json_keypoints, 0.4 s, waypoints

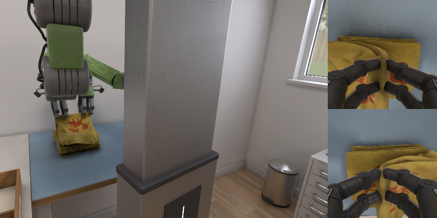R 536 -12 952, -5 7 -100, -100 8 5, 0, tips 18 -8 143, 18 8 143, -18 9 143, -18 -8 143. L 545 102 951, -6 -7 -100, 100 -8 -5, 3, tips 18 10 144, 18 -9 143, -18 -9 144, -18 9 143. Base. Camera -467 356 1282, 72 -64 -27, -65 -76 7
{"right": {"points": [542.2, -21.2, 1071.1, 546.3, -13.2, 951.0, 526.4, -11.6, 952.1], "thumb": [18.4, -8.3, 143.4], "index": [18.4, 7.7, 142.5], "middle": [-18.4, 9.1, 143.1], "ring": [-18.4, -8.2, 142.7]}, "left": {"points": [552.1, 110.0, 1070.1, 556.2, 100.6, 950.0, 533.4, 102.4, 951.2], "thumb": [18.2, 9.5, 143.9], "index": [18.4, -9.4, 143.2], "middle": [-18.4, -9.1, 143.5], "ring": [-18.4, 9.2, 143.5]}, "base": [0.0, 0.0, 0.000]}

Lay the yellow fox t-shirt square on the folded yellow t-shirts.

{"right": {"points": [585.6, -24.5, 1038.8, 579.0, -15.7, 918.9, 559.2, -14.3, 921.7], "thumb": [18.4, 18.4, 126.3], "index": [18.4, -27.4, 117.9], "middle": [-18.4, -27.3, 117.3], "ring": [-18.4, 28.2, 116.6]}, "left": {"points": [595.8, 107.3, 1038.6, 587.7, 99.0, 918.8, 568.0, 100.7, 921.6], "thumb": [18.4, -17.9, 126.7], "index": [18.4, 28.4, 116.4], "middle": [-18.4, 28.3, 116.6], "ring": [-18.4, -28.6, 116.2]}, "base": [0.0, 0.1, 0.000]}
